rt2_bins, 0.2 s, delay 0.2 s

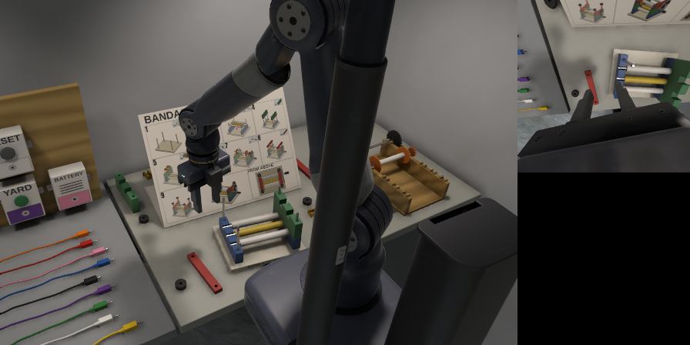R 369 163 159, 1 -3 -100, 25 -97 3, 42. Base. Camera -409 462 851, 71 -39 -59, -46 -89 4

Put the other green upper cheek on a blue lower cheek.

0 147 158 117 127 128 143 158 128 128 128
